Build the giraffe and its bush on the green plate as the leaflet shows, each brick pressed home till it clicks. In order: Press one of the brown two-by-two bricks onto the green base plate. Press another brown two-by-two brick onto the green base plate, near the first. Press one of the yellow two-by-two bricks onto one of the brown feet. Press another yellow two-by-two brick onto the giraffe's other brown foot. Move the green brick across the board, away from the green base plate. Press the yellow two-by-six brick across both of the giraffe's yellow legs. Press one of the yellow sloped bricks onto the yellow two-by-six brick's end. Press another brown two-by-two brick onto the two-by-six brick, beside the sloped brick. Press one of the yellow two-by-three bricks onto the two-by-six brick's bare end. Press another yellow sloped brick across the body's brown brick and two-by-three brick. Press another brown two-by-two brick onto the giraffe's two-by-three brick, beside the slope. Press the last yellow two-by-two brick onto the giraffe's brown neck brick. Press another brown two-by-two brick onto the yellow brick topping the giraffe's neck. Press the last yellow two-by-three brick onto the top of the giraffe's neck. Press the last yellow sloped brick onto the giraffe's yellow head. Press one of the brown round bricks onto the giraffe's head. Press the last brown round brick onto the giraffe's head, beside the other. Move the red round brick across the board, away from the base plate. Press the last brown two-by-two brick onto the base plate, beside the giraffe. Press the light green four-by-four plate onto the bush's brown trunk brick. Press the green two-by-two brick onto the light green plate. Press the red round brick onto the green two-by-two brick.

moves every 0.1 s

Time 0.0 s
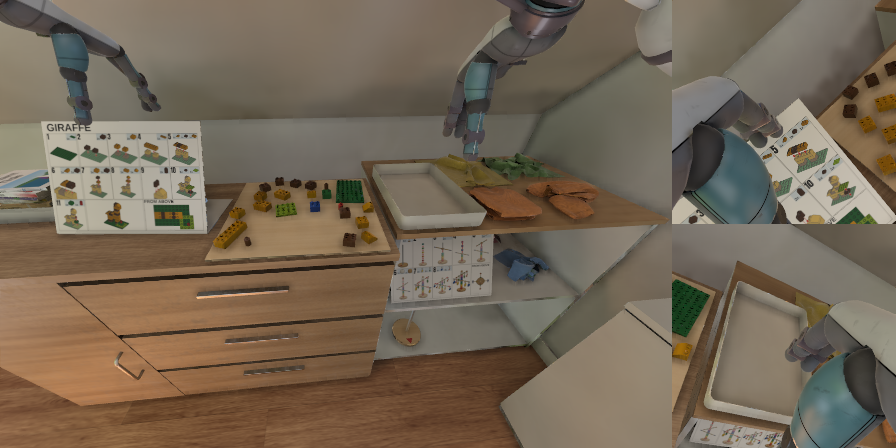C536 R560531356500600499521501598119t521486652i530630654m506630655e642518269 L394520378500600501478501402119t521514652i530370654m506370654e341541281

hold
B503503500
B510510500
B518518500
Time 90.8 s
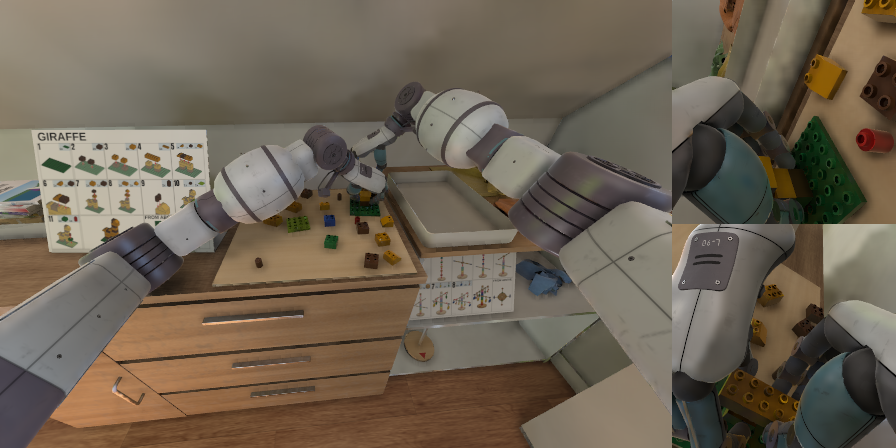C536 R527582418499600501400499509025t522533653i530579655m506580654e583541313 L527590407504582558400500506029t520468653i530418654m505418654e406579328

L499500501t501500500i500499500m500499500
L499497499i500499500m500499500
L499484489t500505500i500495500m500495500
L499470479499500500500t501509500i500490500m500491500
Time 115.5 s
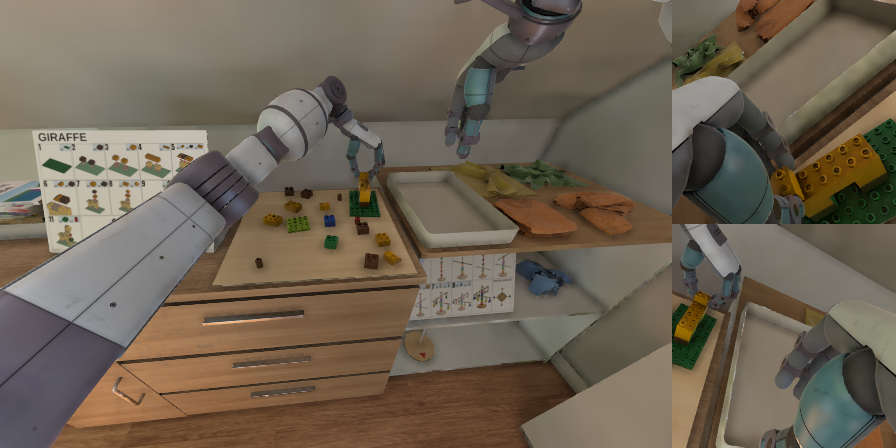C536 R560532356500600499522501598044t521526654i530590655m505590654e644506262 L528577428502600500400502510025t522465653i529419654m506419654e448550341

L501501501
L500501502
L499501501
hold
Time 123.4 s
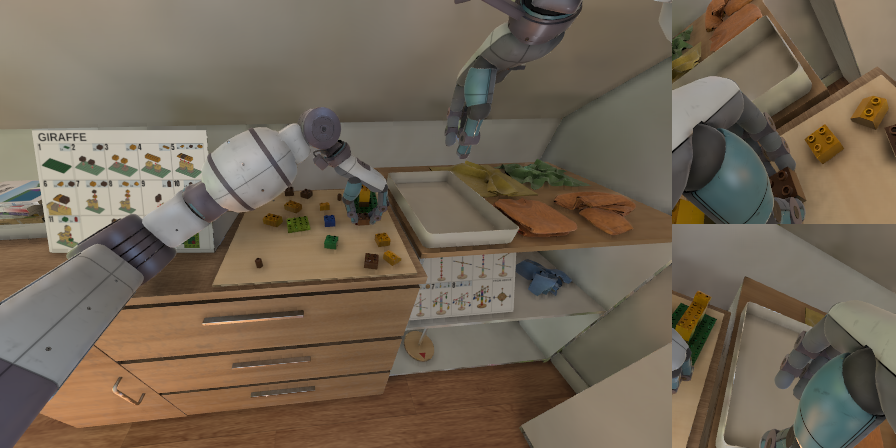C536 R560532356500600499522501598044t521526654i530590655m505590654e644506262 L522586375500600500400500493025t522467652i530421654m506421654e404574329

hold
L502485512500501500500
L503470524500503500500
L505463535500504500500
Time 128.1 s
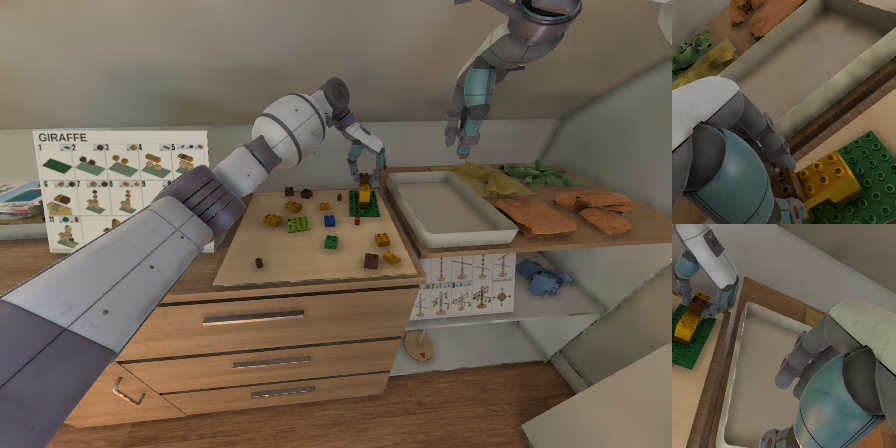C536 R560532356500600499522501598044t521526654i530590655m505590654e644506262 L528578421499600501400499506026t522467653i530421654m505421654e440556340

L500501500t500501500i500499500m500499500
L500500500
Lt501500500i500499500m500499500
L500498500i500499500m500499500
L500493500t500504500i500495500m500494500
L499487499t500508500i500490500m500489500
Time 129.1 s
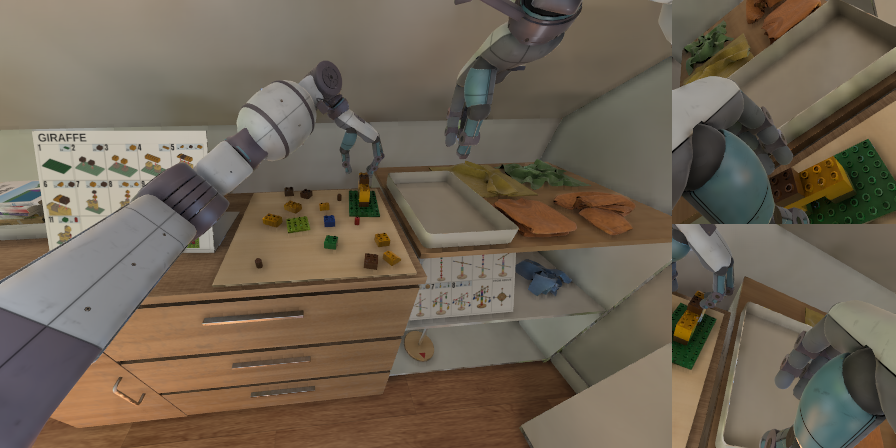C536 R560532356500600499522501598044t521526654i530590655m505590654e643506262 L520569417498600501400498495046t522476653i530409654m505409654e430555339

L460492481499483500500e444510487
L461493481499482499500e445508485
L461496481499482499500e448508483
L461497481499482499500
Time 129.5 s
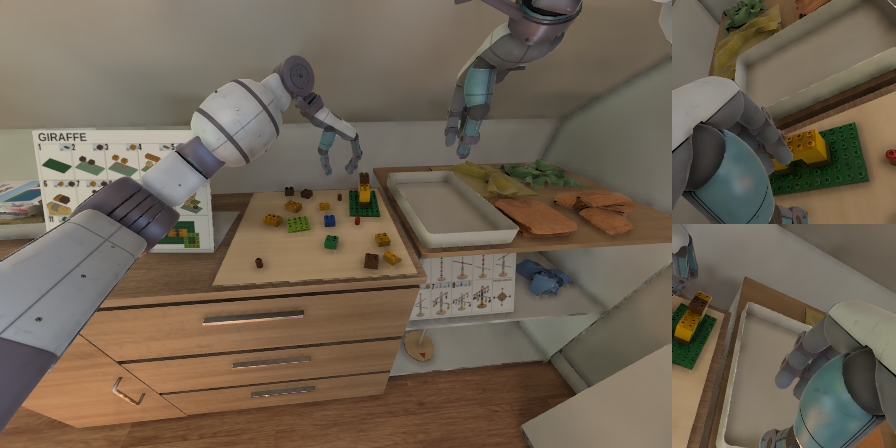C536 R560532356500600499522501598044t521526654i530590655m505590654e644506262 L504566409499600500405499469045t522475653i530409654m505409654e407559333

L460498481500482500500
L460499481500482500500
L461501481499483500500
L461504481499483500500
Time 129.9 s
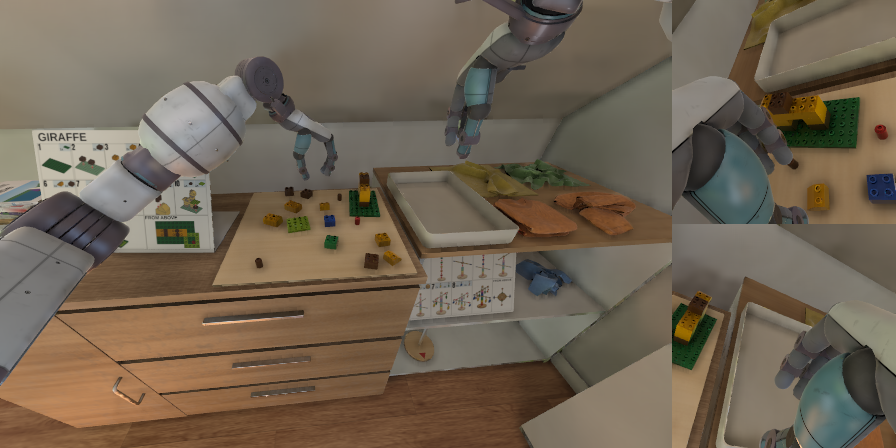C536 R560532356500600499522501598044t521526654i530590655m505590654e644506262 L487565401499600500416500445045t522475653i530409654m505409654e387561324

L461508481499482500500
L462512482499482500500e460501471
L463516483500482500500
L465519483500482500500
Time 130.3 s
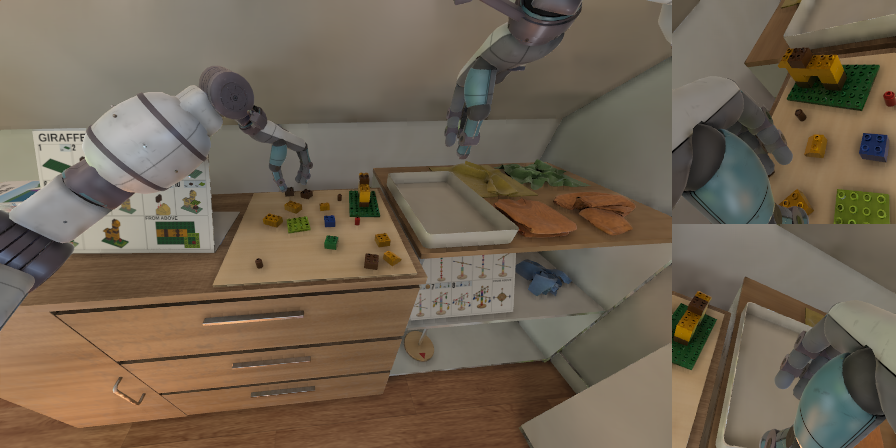C536 R560532356500600499522501598044t521526654i530590655m505590654e644506262 L471570394500600500434500425045t522475653i530409654m505409654e370563312

L466524483499483500500
L468524484499483500500
L472524486500484500500
L477521489500487500500
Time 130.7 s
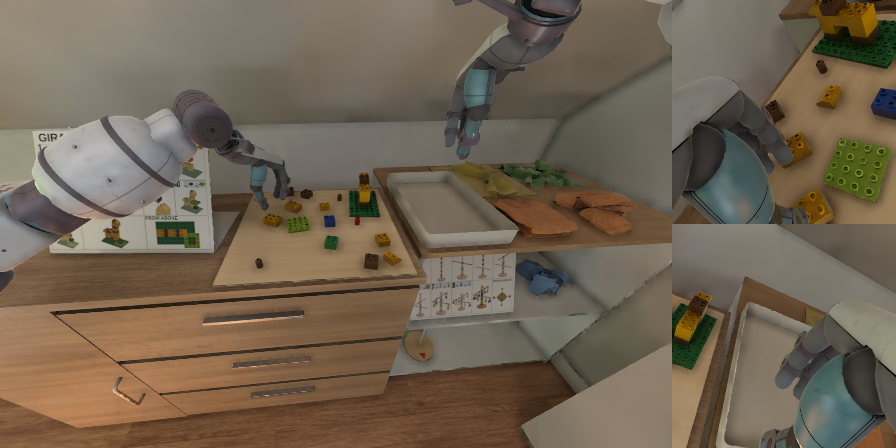C536 R560532356500600499522501598044t521526654i530590655m505590654e644506262 L457580388501600500455500411045t522475653i530409654m505409654e358564300

L486513494500493500500
L495505498
hold
hold
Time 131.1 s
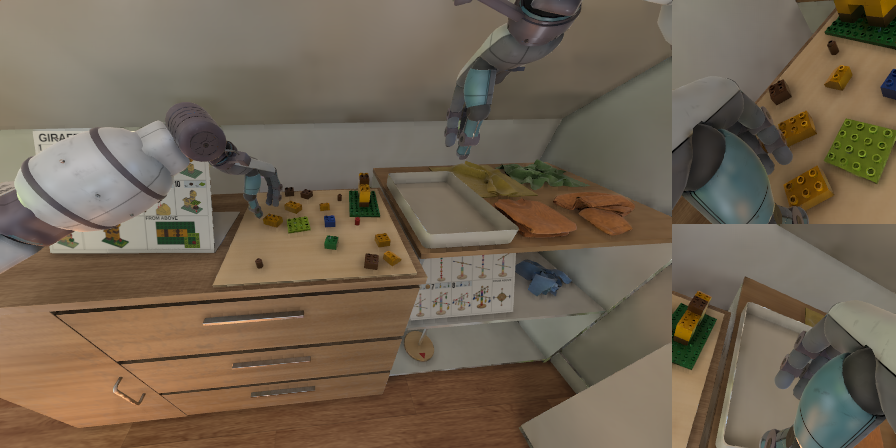C536 R560532356500600499522501598044t521526654i530590655m505590654e644506262 L454584386501600500460500408045t522475653i530409654m505409654e355564296

hold
hold
Re499504501 L506507502500499501500e505508506
L511514503
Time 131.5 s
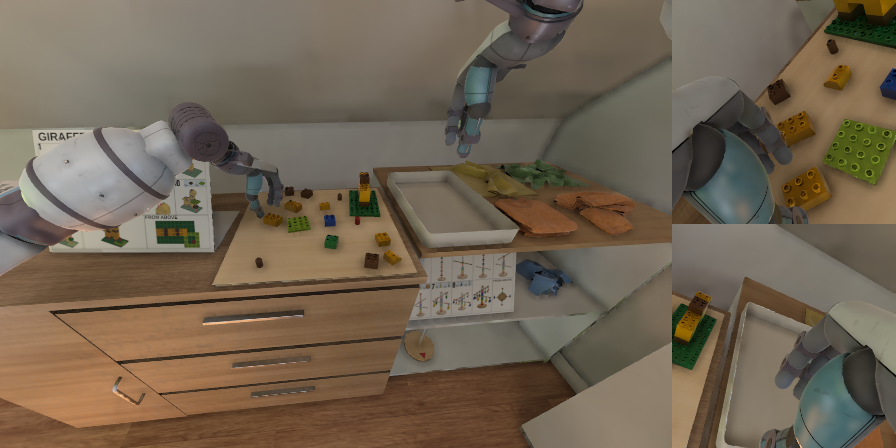C536 R560531356500600499522501598044t521526654i530590655m505590654e644505262 L455584386500600500461500408045t522475653i530409654m505409654e356564297

L510519503
L504516502
L501517500
L500514499
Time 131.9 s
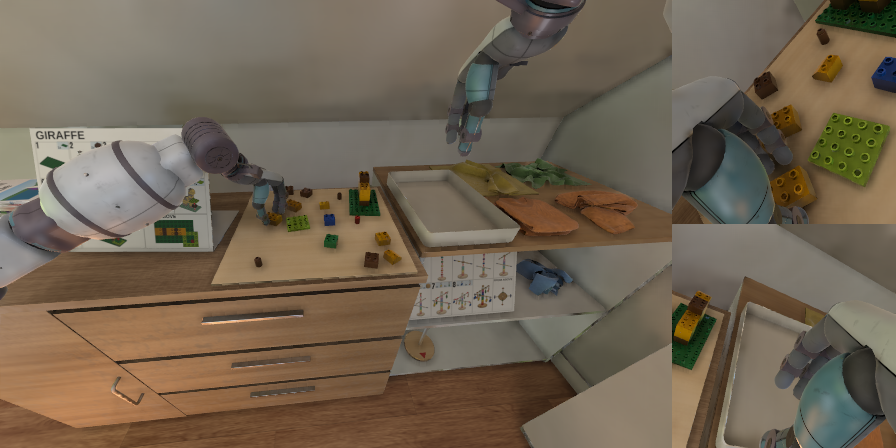C536 R560531356500600499522501598044t521526654i530590655m505590654e644505262 L457591387500600500461500408045t522475653i530409654m505409654e357567298

L500508500
hold
hold
hold
Lt500499500i500501500m500501500
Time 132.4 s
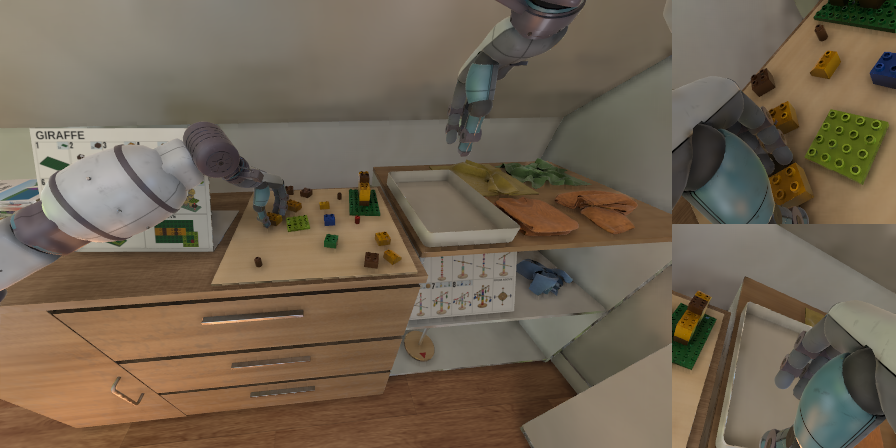C536 R560531356500600499522501598044t521526654i530590655m505590654e643505262 L457592387500600500461500408045t522475653i530409654m505409654e357568297

Lt500496500i500504500m500505500
hold
Lt499496500i500504500m500505500
Lt499497500i500504500m500505500
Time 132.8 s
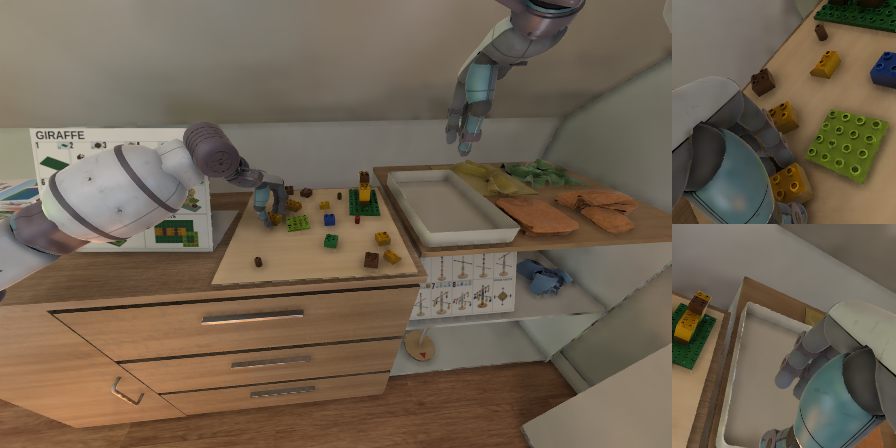C536 R560531356500600499522501598044t521526654i530590655m505590654e643505262 L457592387500600500461500408036t521470653i530414654m505414654e357568297

Lt500497500i500504500m500505500
Lt500497500i500504500m500505500
Lt500497500i500504500m500505500
Lt500501500i500504500m500501500
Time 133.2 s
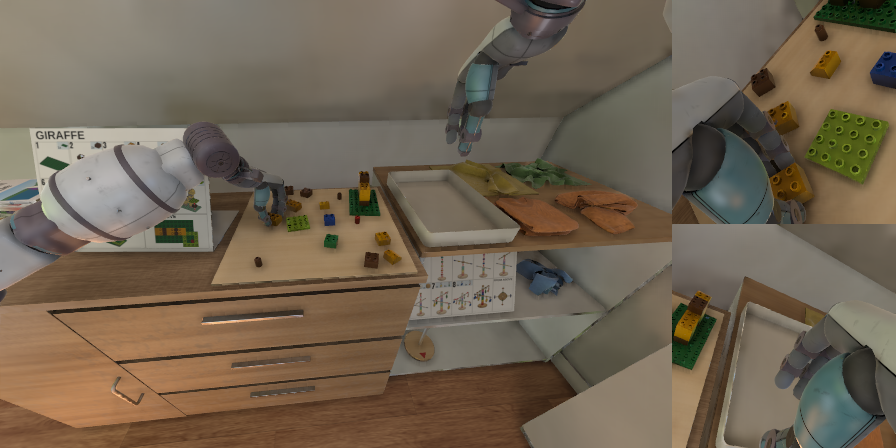C536 R560531356500600499522501598044t521526654i530590655m505590654e643505262 L457592387500600500461500408029t521468653i530418654m505419655e357568297

Li500501500m500499500
Lt501489498i500505499m501503499
Lt502477494i500511496m501507497
L500499500t503469490i500517494m501511496
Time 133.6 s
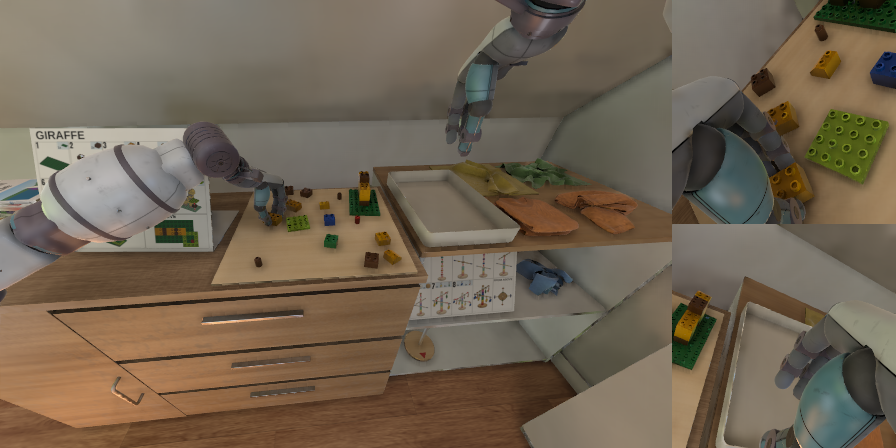C536 R560531356500600499522501598044t521526654i530590655m505590654e643505262 L457592387500600500461500408026t522466653i530419654m506419654e357568297

L500494500t503472491i500518494
L500488500m500511496
L500483500
L500481500
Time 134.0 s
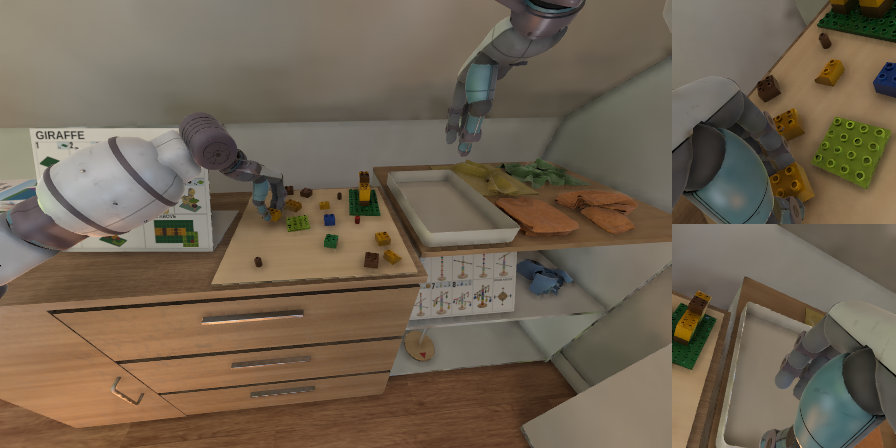C536 R560531356500600499522501598044t521526654i530590655m505590654e643505262 L457587387500600500461500408025t522466653i530420654m506420654e357567298

L500486500t502472491
hold
hold
hold
L513496505500507500500
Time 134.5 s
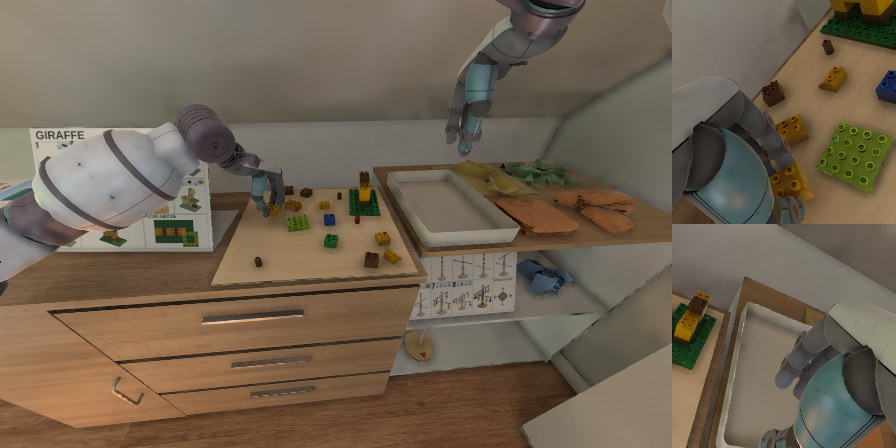C536 R560531356500600499522501598044t521526654i530590655m505590654e643505262 L457585386500600500461500408025t522466653i530420654m506420654e357566299

L527491509500514500500
L535490511500517500500
L535492511500517500500e524501523
L534492511501518500500e525500523
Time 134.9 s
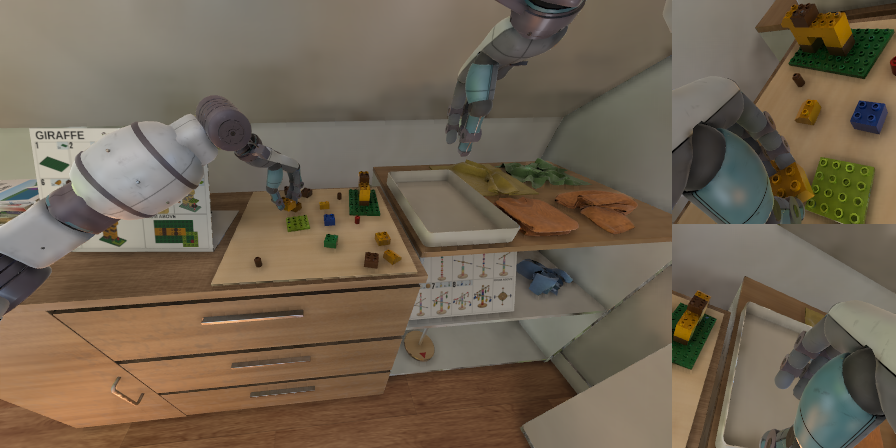C536 R560531356500600499522501598044t521526654i530590655m505590654e643505262 L470581390499600500442499419025t522466653i530420654m506420654e367567308

L534492510501518500500e527500523
L535493510500518500500
L535493511500518499500
L535493511500518499500
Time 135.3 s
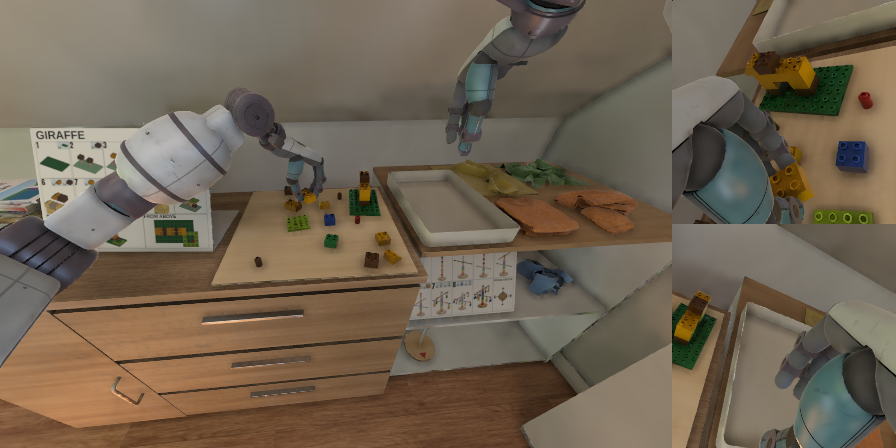C536 R560531356500600499522501598044t521526654i530590655m505590654e643505262 L484578395499600500422500437025t522466653i530420654m506420654e379568318

L534493511501518500500
L535492511501517500500
L535492511501517499500
L535493511500518499500
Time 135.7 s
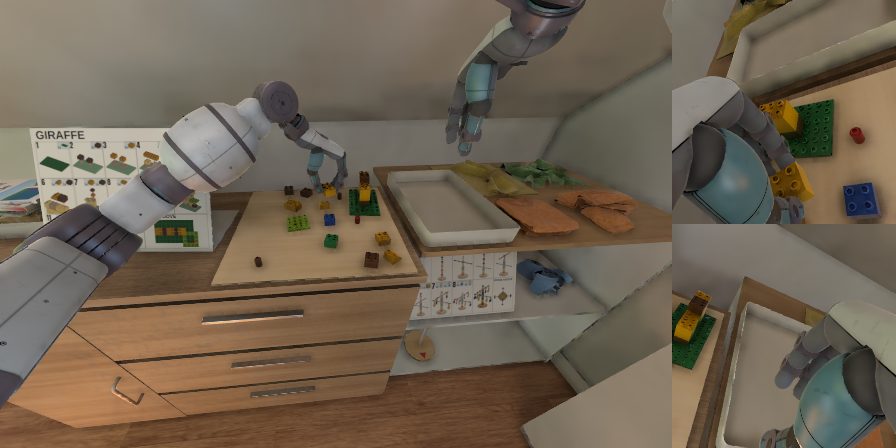C536 R560531356500600499522501598044t521526654i530590655m505590654e643505262 L499575399500600501409500459025t522466653i530420654m506420654e394567326

L534494511500518500500
L535494511501518500500e539490518
L535494511501517500500e541488517
L534494511500517500500e543488515
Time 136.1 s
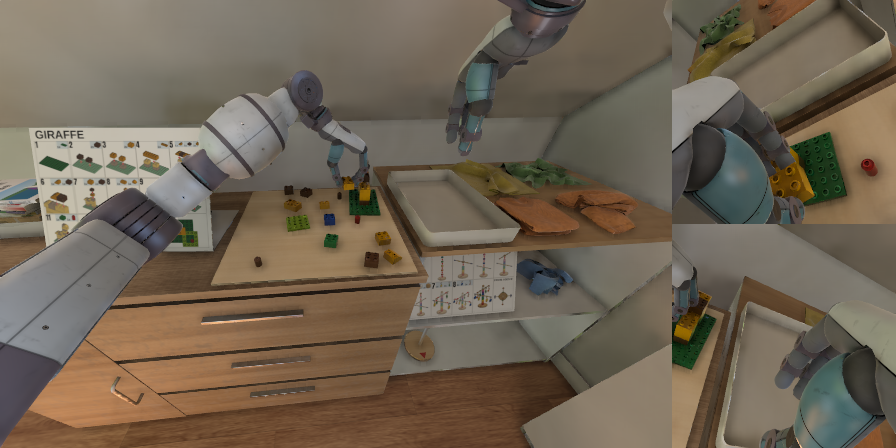C536 R560531356500600499522501598044t521526654i530590655m505590654e643505262 L514572404500600502401500485025t522466653i530420654m506420654e412563334

L534496512500517499500
L528503512501514500500
L520511512501510500500
L510508508501505500500
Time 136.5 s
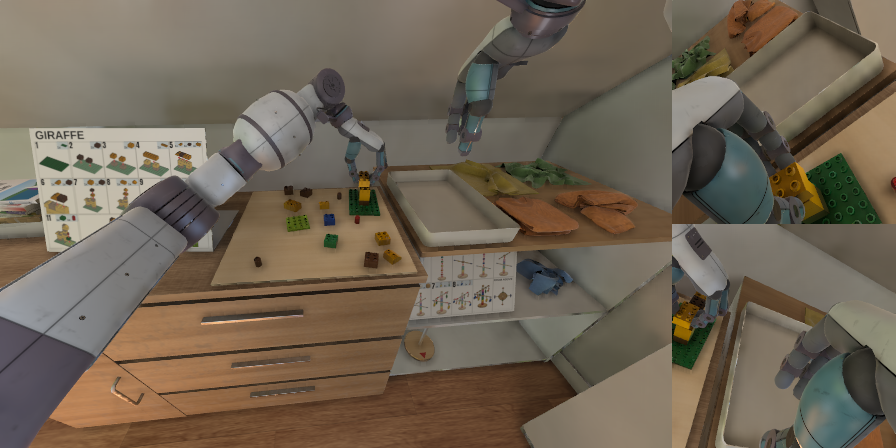C536 R560531356500600499522501598044t521526654i530590655m505590654e643505262 L526573408501600502400501506025t522466653i530420654m506420654e428560338

L503503503
hold
L499500499500500500500
hold
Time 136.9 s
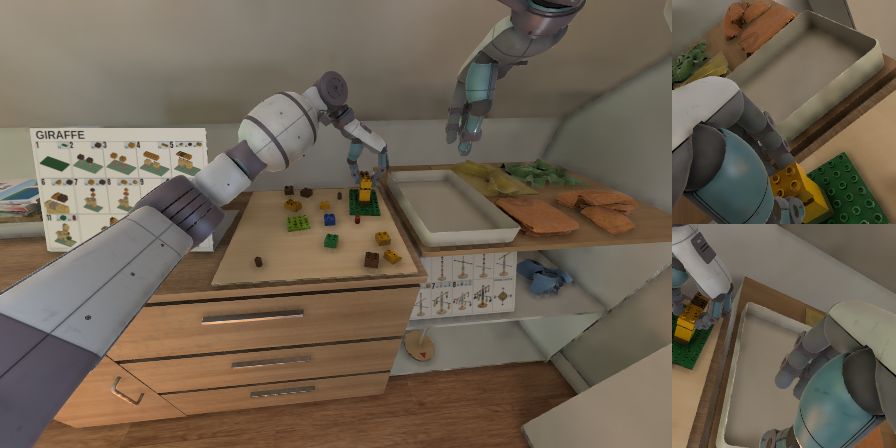C536 R560531356500600499522501598044t521526654i530590655m505590654e644505262 L527574409501600502400501507025t522466653i530420654m506420654e430560338

L500502501
L500503502500499500500
L500502503
L500501503
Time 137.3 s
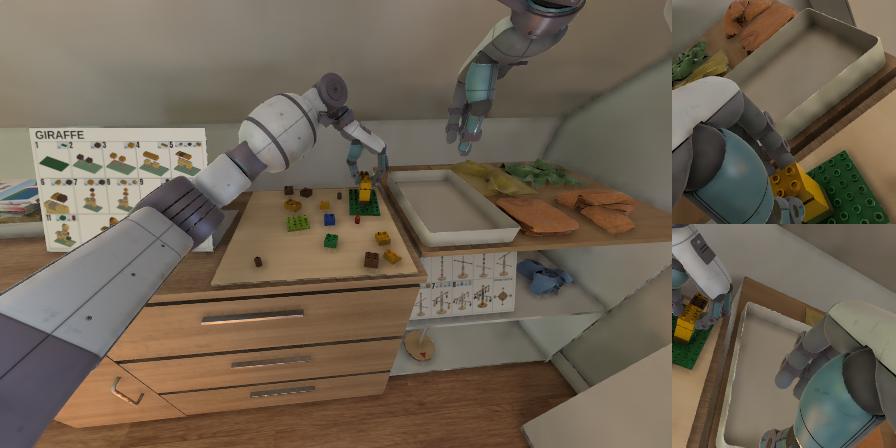C536 R560531356500600499522501598044t521526654i530590655m505590654e643505262 L526575410501600502400501506025t522466653i530420654m506420654e430560338

L501502502
L501503500
hold
L500502500
